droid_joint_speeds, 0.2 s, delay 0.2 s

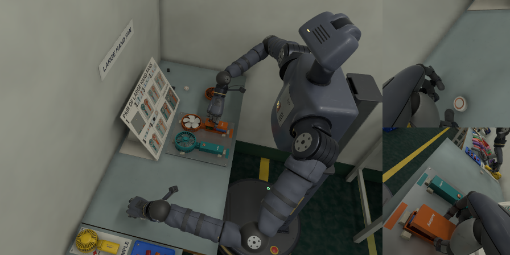R joints 3 66 -36 121 85 -46 -53, 329 -204 61, 2 8 -100, 18 98 9, 21, tips 16 22 124, 16 71 125, 6 45 63, -10 43 56, -22 41 51. L joints 31 40 -32 77 60 -52 -20, 610 299 47, 3 -1 -100, -86 50 -3, 23, tips 17 -20 106, 16 -73 108, 6 -44 74, -10 -40 66, -22 -39 60. Torso joints 750. Base. Camera 439 779 1169, 1 -64 -76, -100 -8 6

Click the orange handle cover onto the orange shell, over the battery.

[0.01, -0.01, 0.00, -0.01, 0.01, -0.02, -0.01, 0.95, 0.000, 0.000, 0.000, 0.000, 0.000, 0.000, 0.000, 0.000, 0.000, 0.000, 0.000, 0.000, 0.000, 0.000, 0.000, 0.01, -0.01, 0.00, -0.01, 0.00, 0.00, 0.00, 0.76, 0.000, 0.000, 0.000, 0.000, 0.000, 0.000, 0.000, 0.000, 0.000, 0.000, 0.000, 0.000, 0.000, 0.000, 0.000, 0.000, 0.000, 0.000, 0.00]
